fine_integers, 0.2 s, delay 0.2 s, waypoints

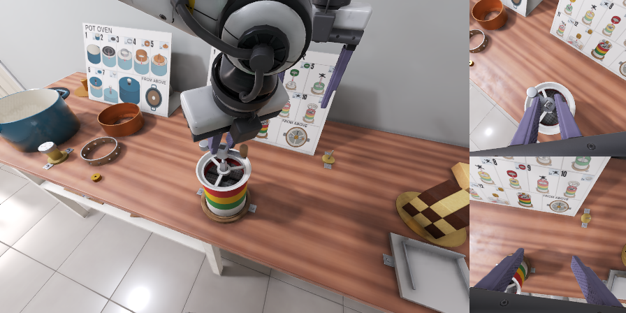R 540 -131 1064, 0 0 -100, -32 -95 0, 93. L 418 41 1024, 40 20 -89, 47 -89 1, 27. Base. Camera 149 3 1287, 67 3 -74, 4 -100 0
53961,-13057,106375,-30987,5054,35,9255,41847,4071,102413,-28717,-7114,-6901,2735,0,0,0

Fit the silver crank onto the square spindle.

53964,-13033,106360,-30985,5056,40,9255,41777,4071,98979,-28770,-6980,-6925,2270,-4,0,11
